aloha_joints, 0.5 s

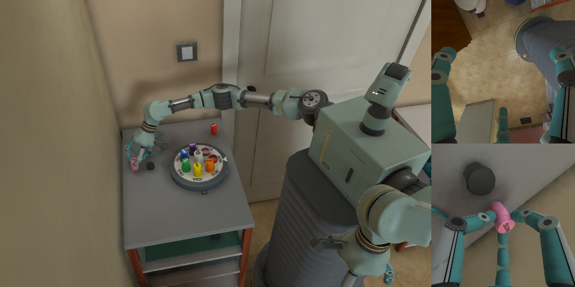R joints 61 57 -61 52 110 -64 -14, 635 -543 867, 52 16 -84, 80 23 55, 27, tips 0 -21 146, 19 11 146, -19 10 146. L joints -14 130 42 115 -82 111 -80, 337 301 1220, 0 0 -100, 0 -100 0, 142, tips 0 82 147, 71 -41 147, -71 -41 147. Torso joints 371. Base. Camera 725 472 1930, -29 -64 -71, -91 41 0
[-0.247, 2.265, 0.729, 2.011, -1.431, 1.935, -1.403, 1.00, 0.000, 0.082, 0.147, 0.071, -0.041, 0.147, -0.071, -0.041, 0.147, 1.072, 0.999, -1.064, 0.904, 1.911, -1.116, -0.238, 0.19, 0.000, -0.021, 0.146, 0.019, 0.011, 0.146, -0.019, 0.010, 0.146, 0.371, 0.000, 0.000, 0.000]

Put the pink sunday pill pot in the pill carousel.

[-0.245, 2.264, 0.729, 2.013, -1.431, 1.935, -1.402, 1.00, 0.000, 0.082, 0.147, 0.071, -0.041, 0.147, -0.071, -0.041, 0.147, 1.077, 1.224, -1.097, 1.323, 1.855, -1.149, 0.077, 0.09, 0.000, -0.014, 0.143, 0.009, 0.006, 0.142, -0.009, 0.005, 0.141, 0.371, 0.000, 0.000, 0.000]
